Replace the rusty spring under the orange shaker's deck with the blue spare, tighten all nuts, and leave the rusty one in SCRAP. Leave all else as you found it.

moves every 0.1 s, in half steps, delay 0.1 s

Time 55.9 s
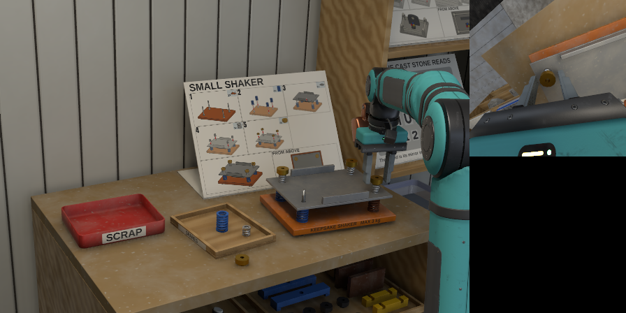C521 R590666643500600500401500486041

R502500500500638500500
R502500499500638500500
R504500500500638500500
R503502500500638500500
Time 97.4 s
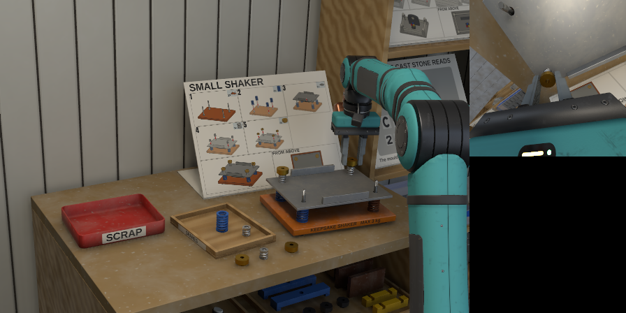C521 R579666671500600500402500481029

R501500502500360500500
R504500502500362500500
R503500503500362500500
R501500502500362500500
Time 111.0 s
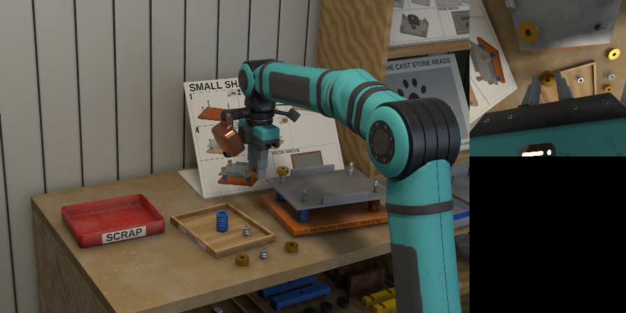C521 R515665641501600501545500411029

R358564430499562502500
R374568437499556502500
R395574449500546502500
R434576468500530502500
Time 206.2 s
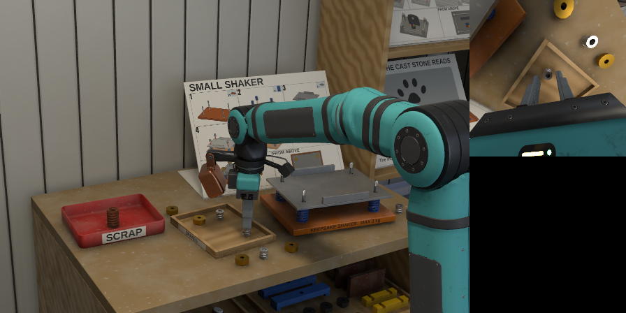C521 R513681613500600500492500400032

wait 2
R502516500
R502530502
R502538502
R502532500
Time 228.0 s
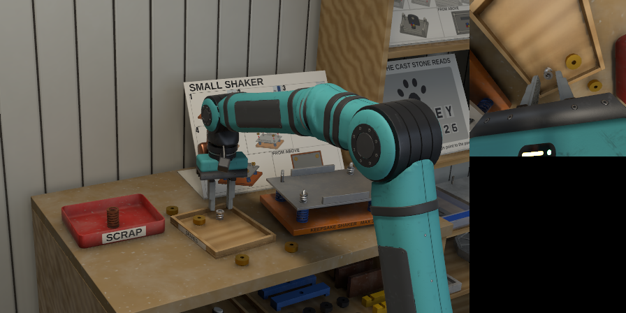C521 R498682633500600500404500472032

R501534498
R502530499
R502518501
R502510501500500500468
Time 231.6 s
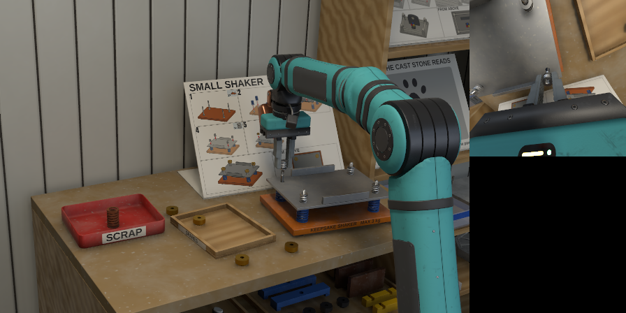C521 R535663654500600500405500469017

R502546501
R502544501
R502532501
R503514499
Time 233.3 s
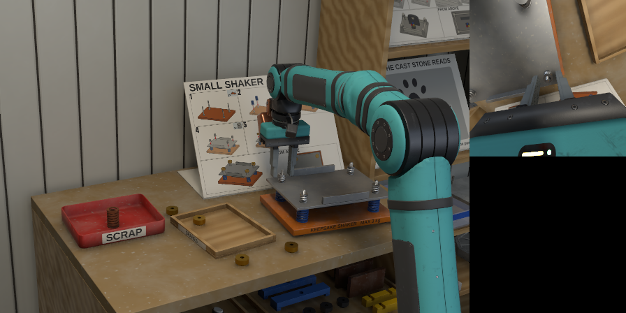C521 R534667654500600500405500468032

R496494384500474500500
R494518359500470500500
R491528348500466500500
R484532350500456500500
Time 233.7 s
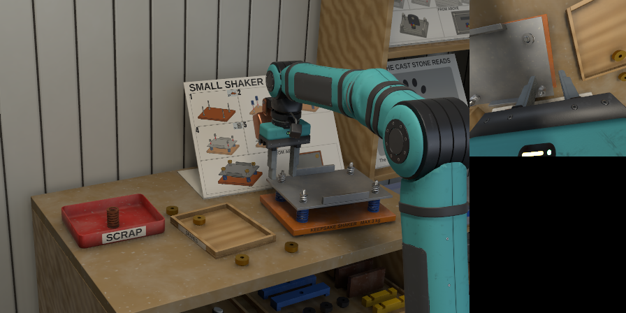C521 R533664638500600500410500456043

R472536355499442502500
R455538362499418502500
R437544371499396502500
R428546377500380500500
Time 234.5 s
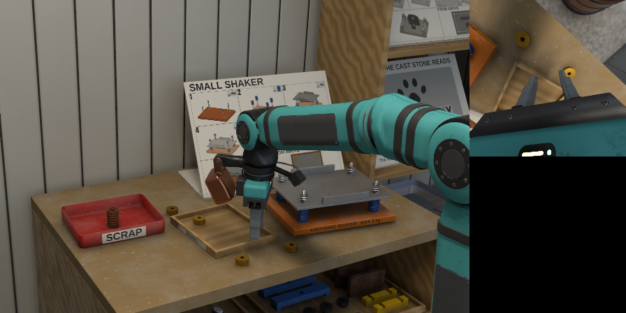C521 R516678592501600501490501400043

R478534465498462502500
R494520489
hold
hold
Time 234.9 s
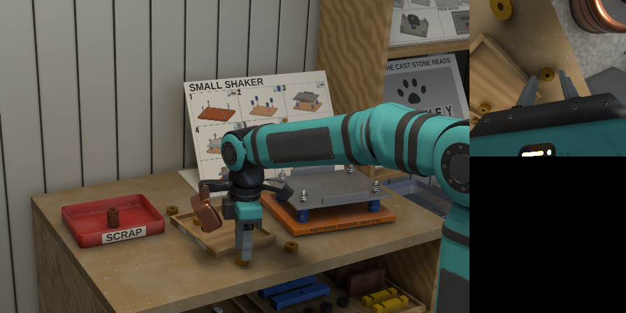C521 R510684583500600500522500402043

R502500500500500500500
hold
hold
R502512500
R502522500
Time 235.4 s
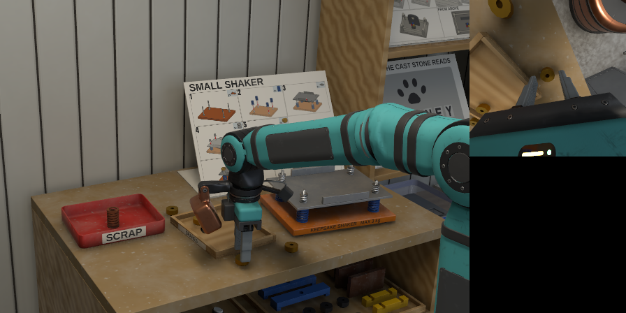C521 R510685583500600500522500402043

R502528500
R504524501
R504516501
R504508501500500500460
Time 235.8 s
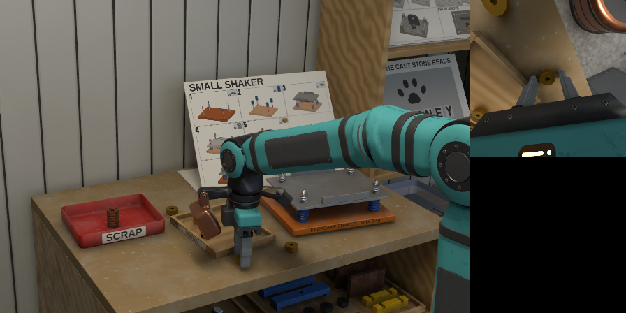C521 R510688583500600500522500402043

R502502500500500500460
R502500500500500500469
hold
hold
hold
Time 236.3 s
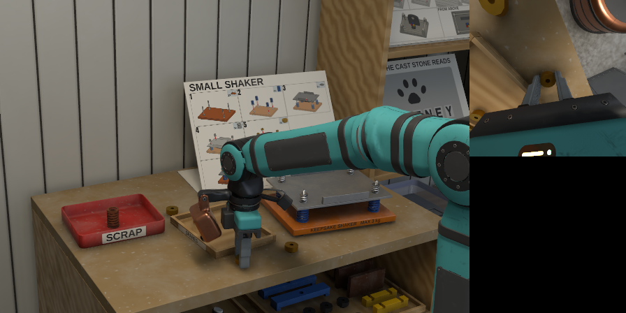C521 R510689583500600500522500402029

R504486501
R507470506500494502500
R525446526500474502500
R545430552500450500500
R567418580500426500500
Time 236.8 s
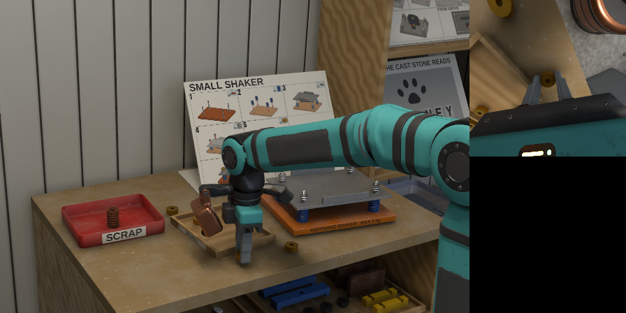C521 R511685584500600500526500403029

R582416598501410498500
R590420607500398500500
R595428613501392498500
R598440615501390499500
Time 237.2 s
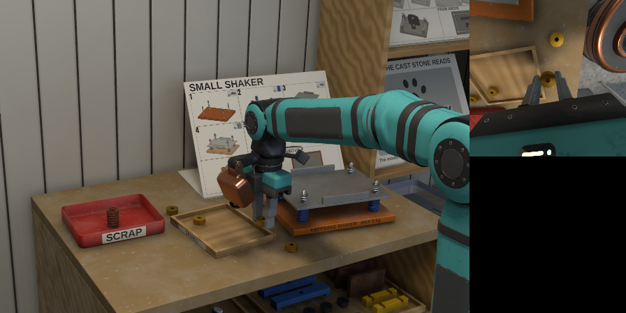C521 R523671599499600500568500427029

R597450615502390499500
R589466606502398499500
R578480591501412497500
R554498563502440498500
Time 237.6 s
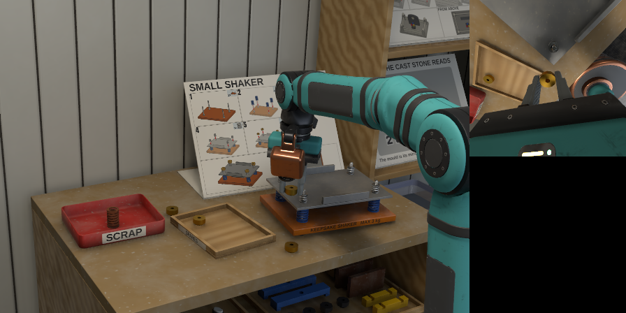C521 R539662618499600500598501482029

R530510533
R510514510
hold
R502504500500500500500
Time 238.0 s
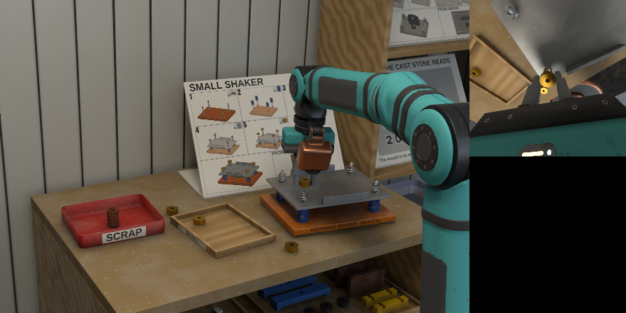C521 R545662626500600500600500508029

R504500500
hold
hold
hold
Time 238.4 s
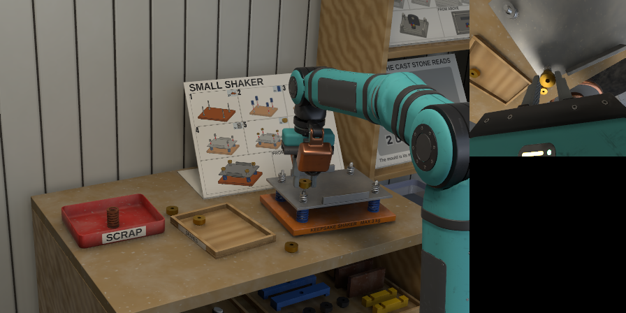C521 R545663626500600500600500509029

R502502500
R502506500
R502510500
R502514500
R504514500
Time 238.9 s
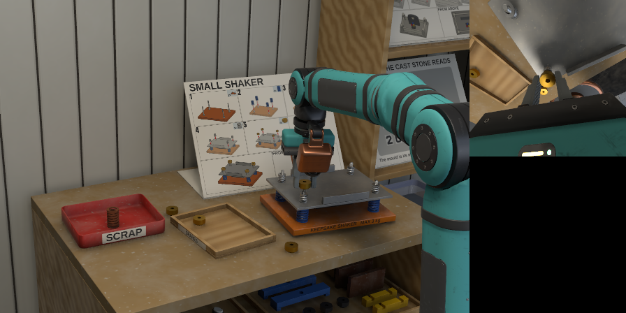C521 R545664626500600500600500508029

R504514500
R504510500
hold
R502504500
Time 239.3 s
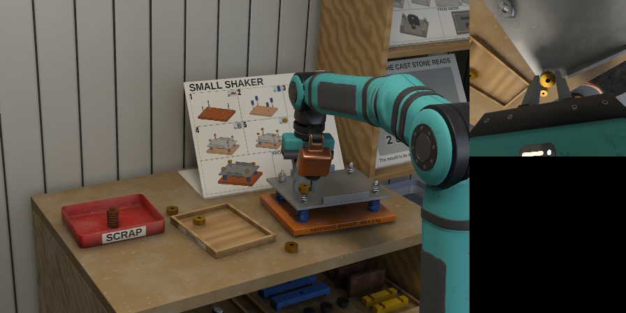C521 R545666626500600500600500508029

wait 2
R502504500500544500500
R502504500500590500500
R502504500500628500500
R502504500500638500500
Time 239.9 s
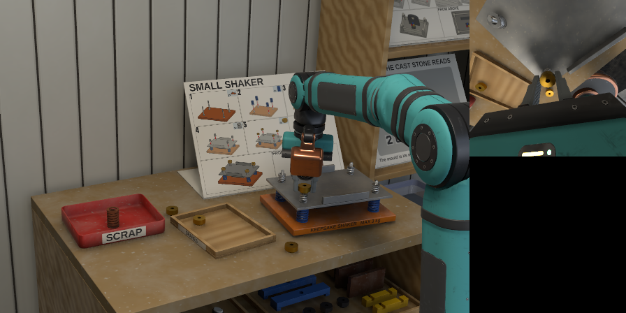C521 R545666626500600500598500479029

R502504499500640500500
R503504501500640500500
R503504500500640500500
R503504500500640500500
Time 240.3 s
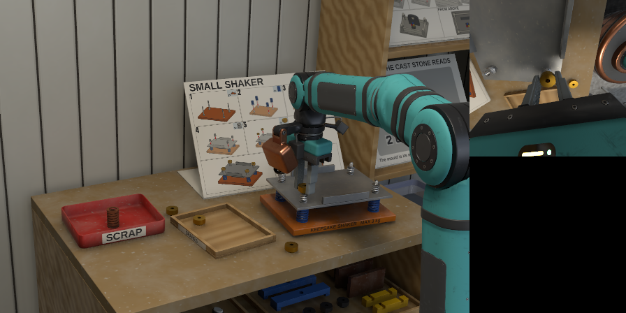C521 R545666626500600500552500415029

R502504501500640500500
R502504500500640500500
R502504500500638500500
R502504500500638500500
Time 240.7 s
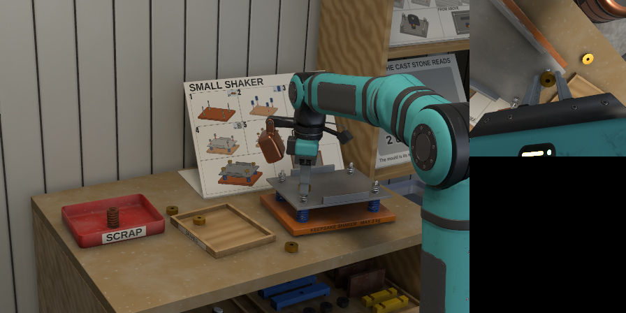C521 R545666626500600500473500404029

R502504499500640500500
R503504501500640500500
R503504500500640500500
R502504501500640500500
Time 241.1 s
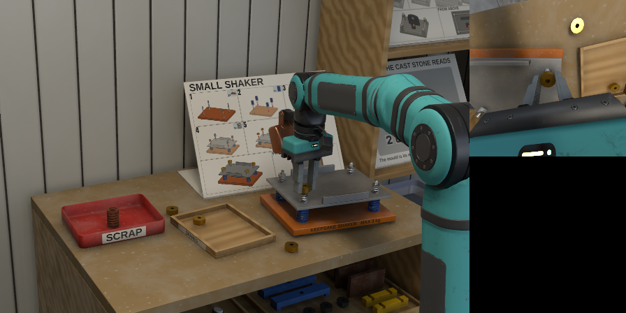C521 R545666626500600500412500453029

R502502501500640500500
R502502500500640500500
R502502500500640500500
R502502500500640500500
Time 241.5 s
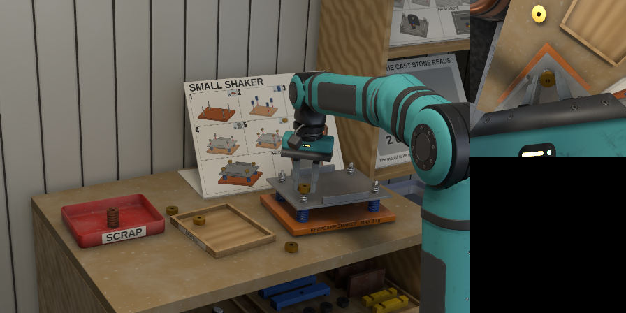C521 R545666626500600500405500532029

R503502501500640500500
R503502500500638500500
R503502500500638500500
R502502501500638500500
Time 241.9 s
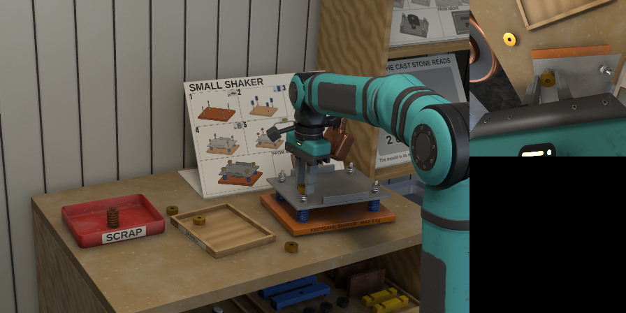C521 R545666626500600500459500591029

R502502501500638500500
R502502500500638500500
R502502500500638500500
R502502499500640500500
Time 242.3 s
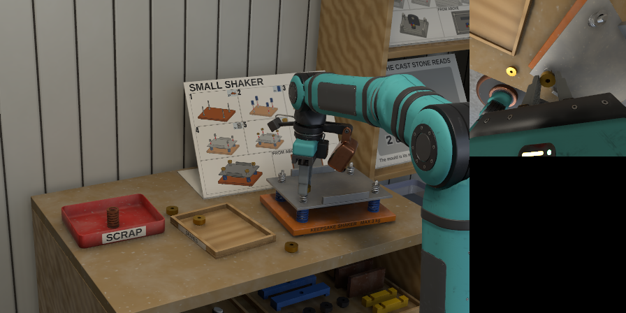C521 R545666626500600500538500593029

R503502501500618500500
R503502500500576500500
hold
hold
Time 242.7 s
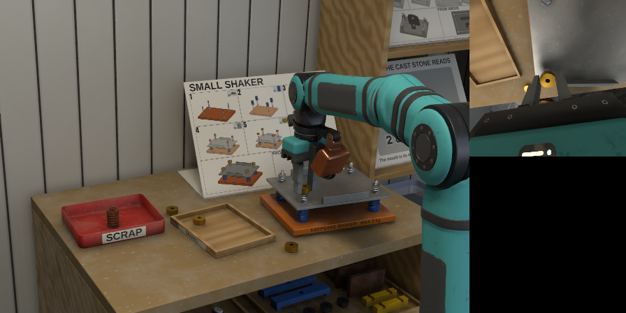C521 R545666626500600500585500553029

hold
hold
R503502499500454500512
R503502499500410500500
R503502499500372500500
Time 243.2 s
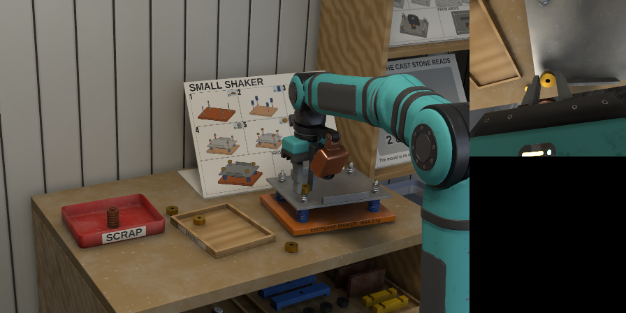C521 R545666626500600500584500555039

R503500500500364500500
R503500500500362500500
R503500501500362500500
R502500500500362500500
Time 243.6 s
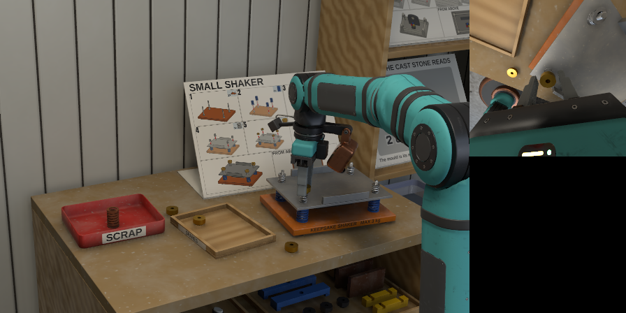C521 R545666626500600500522500598041

R502500500500362500500
R502500500500362500500
R504500500502362501500
R504500501502362501500
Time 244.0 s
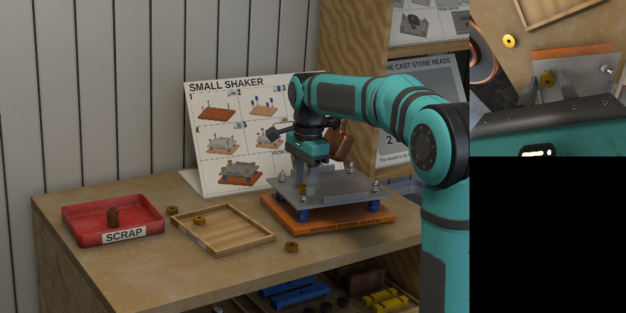C521 R545666626500600500444500583041

R504498499501362501500
R503500501500360500500
R503500501500360500500
R502500500500362500500
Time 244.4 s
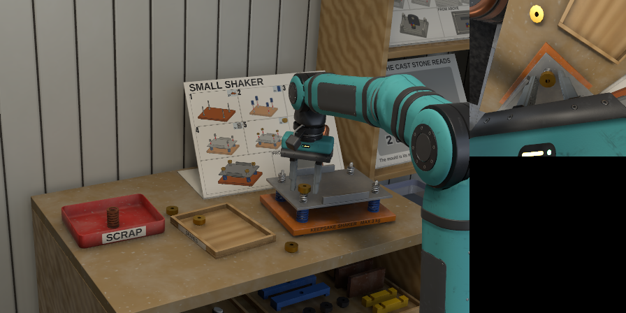C521 R545666626500600500401500516041

R502500500500362500500
R502500499500362500500
R504500500500362500500
R504500501499362502500
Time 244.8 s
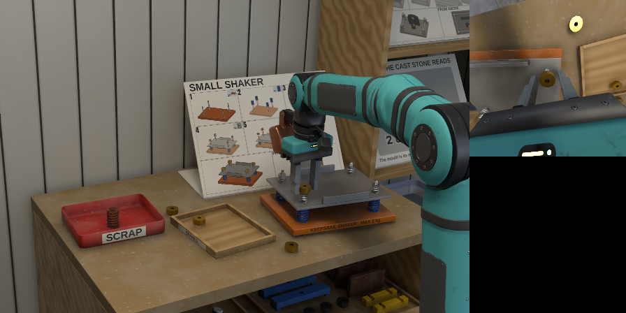C521 R545666626500600501421501439041

R503500500498362501500
R503500501498362501500
R502500499500362500500
R504500500500362500500
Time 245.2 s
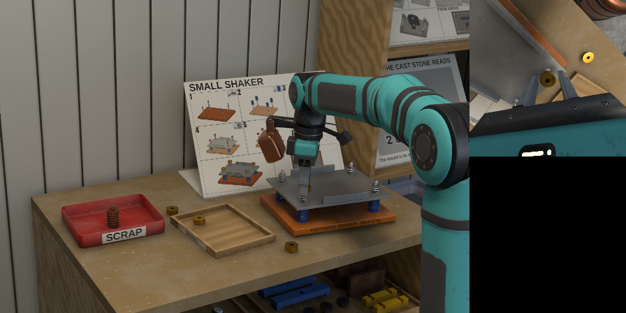C521 R545666626500600500490500401041

R504500500500362500500
R504500501500362500500
R502500501500362500500
R503500500500362500500
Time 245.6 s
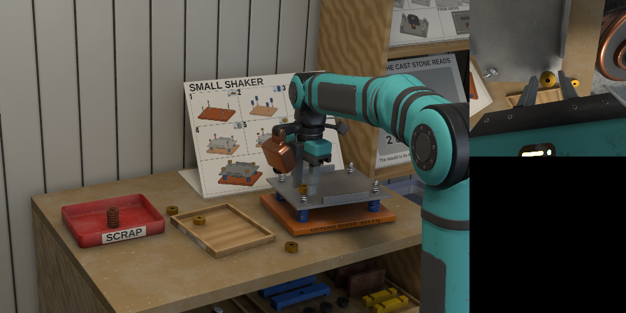C521 R545666626500600500565500424041

R503500500500362500500
R503500501500382500500
R502500500500424500500
R502500500500486500460
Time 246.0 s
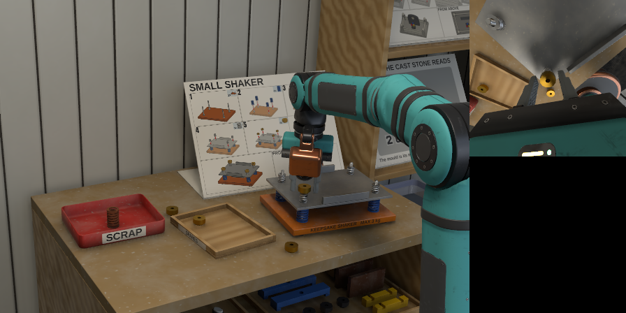C521 R545666626500600500600500494041

R504500498500556500500
R504500500500604500500
R502502500500632500500
R502502500500638500500
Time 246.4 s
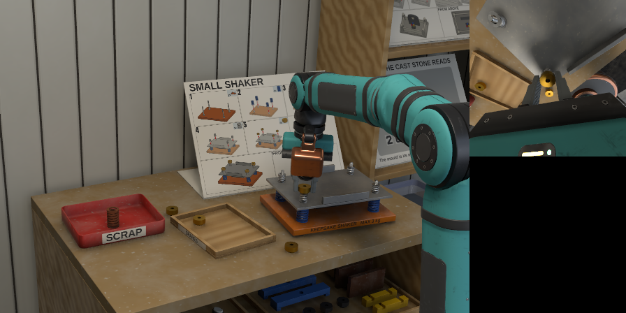C521 R545666626500600500598500480029

R502502499500640500500
R503502501500638500500
R503502500499638501500
R503502499499638502500
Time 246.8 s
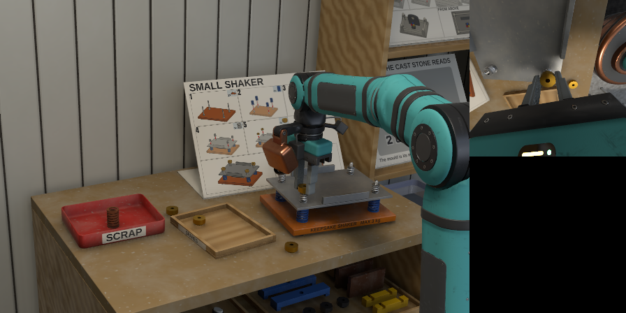C521 R545666626500600500553500415029

R502502501499638502500
R502502500500638500500
R502502500500638500500
R502502500500638500500
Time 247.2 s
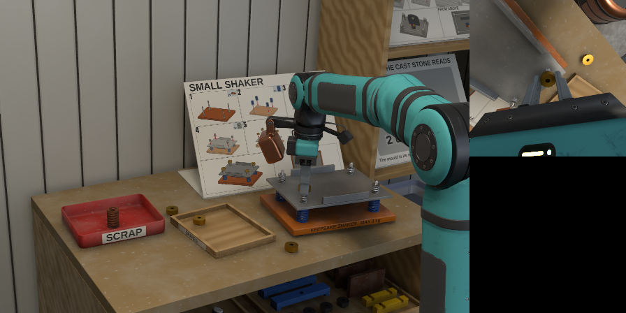C521 R545666626500600500475500403029

R503502501501638502500
R503502500500638500500
R503502500500640500500
R502502501500640500500
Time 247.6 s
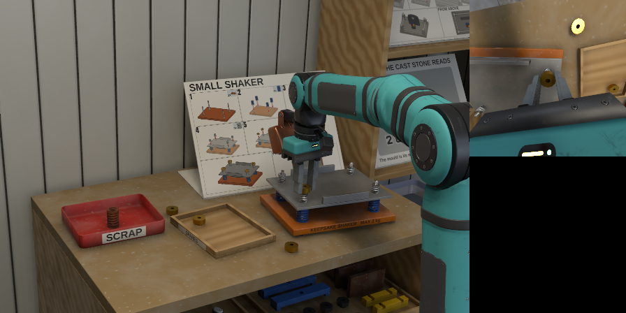C521 R545666626500600500413500451029

R502502501500638500500
R502502500500638500500
R502502500500638500500
R503502501500638500500
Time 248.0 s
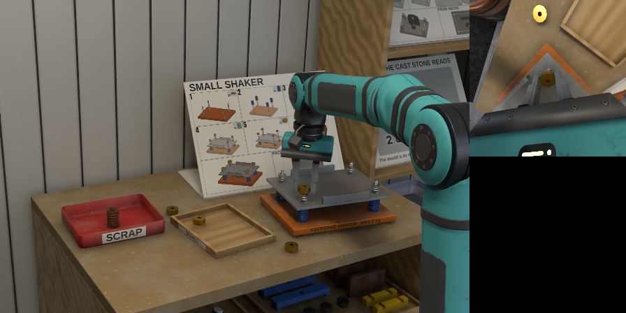C521 R545666626500600500405500531029

R503502501500638500500
R503502500500638500500
R503502500500640500500
R502502501500638500500
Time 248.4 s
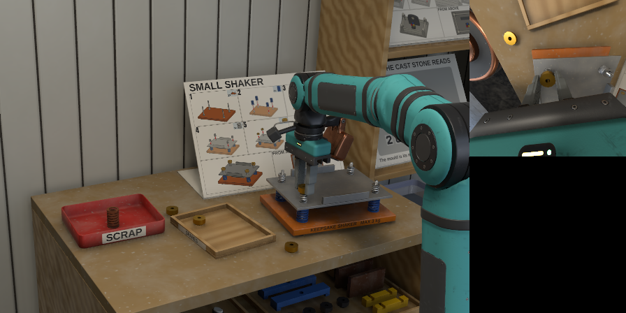C521 R545666626500600500457500590029

R502502500500638500500
R502502500500638500500
R502502500500638500500
R503502501500636500500
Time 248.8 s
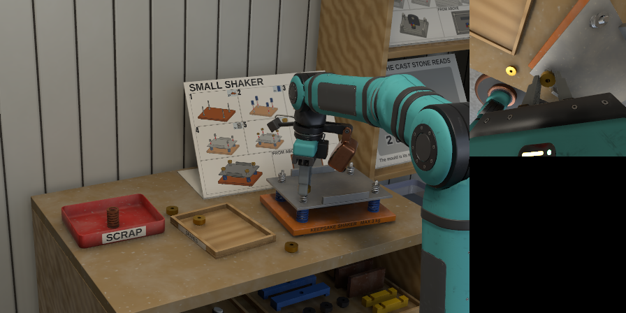C521 R545666626500600500536500593029

R503502501500602500500
R503502500500558500500
hold
hold
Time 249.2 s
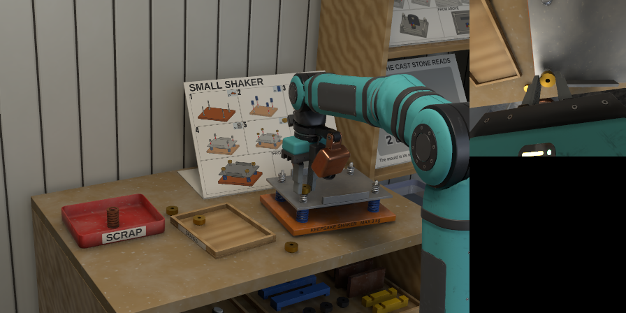C521 R545666626500600500585500553029

hold
R503502499500454500513
R503502499500410500500
R503502499500372500500
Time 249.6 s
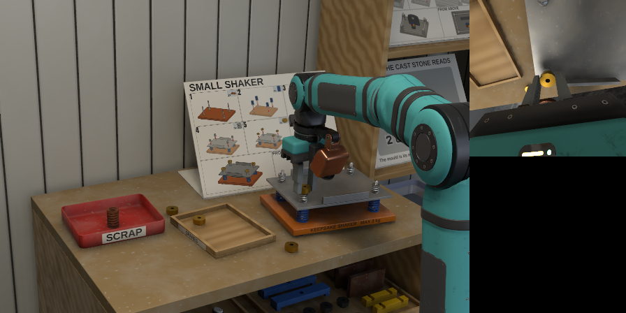C521 R545666626500600500584500555029

R503502500500362500500
R503502500500360500500
R503502501500360500500
R502500500500360500500
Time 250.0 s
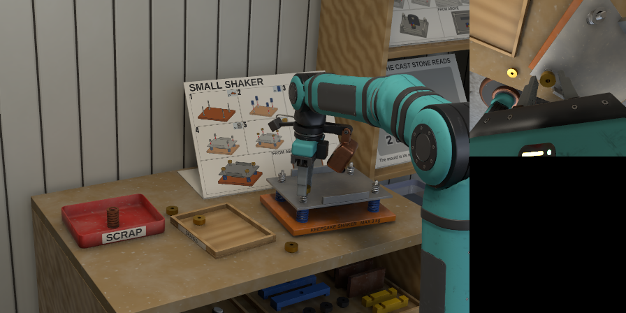C521 R545666626500600500522500597042

R502498500500362500500
R502500498502362500500
R504500500502362501500
R504500501502362501500
